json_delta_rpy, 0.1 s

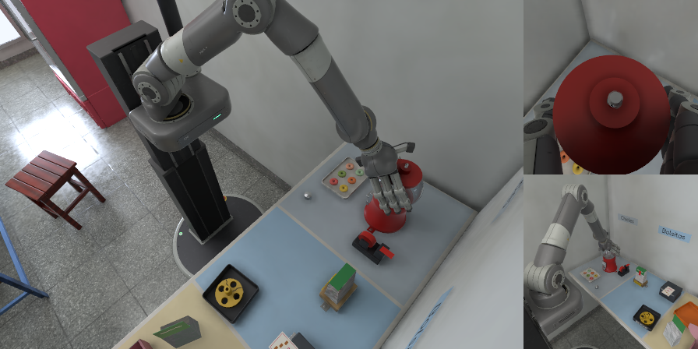R 692 358 200, 51 28 -82, 48 -87 0, 152, tips 0 -93 176, 30 87 179, 0 91 178, -30 90 178. Base. Camera 844 -280 1012, -49 37 -79, 70 71 -10

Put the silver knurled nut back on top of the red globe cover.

{"arm": {"position": {"x": -0.8, "y": -0.8, "z": 1.8}}}
